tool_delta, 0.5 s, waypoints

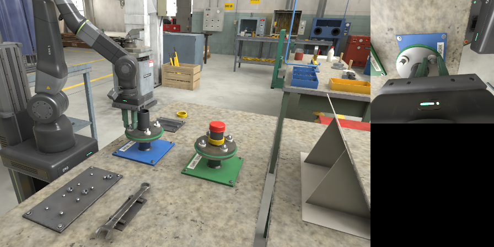R -205 401 890, -1 100 0, -94 -1 34, 25. Base. Camera 523, 1 40 92, 100 -3 0

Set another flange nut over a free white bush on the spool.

R519504465500500500500 B500500500
